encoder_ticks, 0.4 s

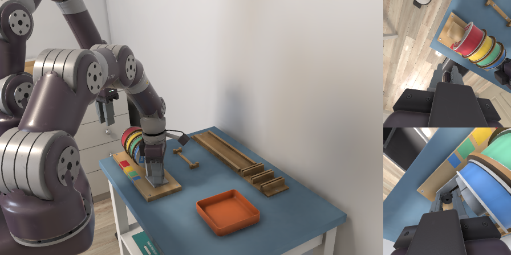R joints -46 52 36 50 0 41 -101, 400 167 42, 0 0 -100, 53 85 0, 27. L joints 33 12 28 115 1 24 -12, 318 358 178, 0 0 -100, 36 -93 0, 23. Torso joints 738. Base. Camera 30 -762 681, 42 80 -44, 87 -49 -5
1520,2643,2460,2621,2046,2513,896,27,2426,2185,2371,3359,2055,2322,1906,23,738,0,0,2048

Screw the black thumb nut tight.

1521,2646,2453,2626,2051,2511,1535,22,2427,2186,2371,3359,2055,2322,1905,23,738,0,0,2048
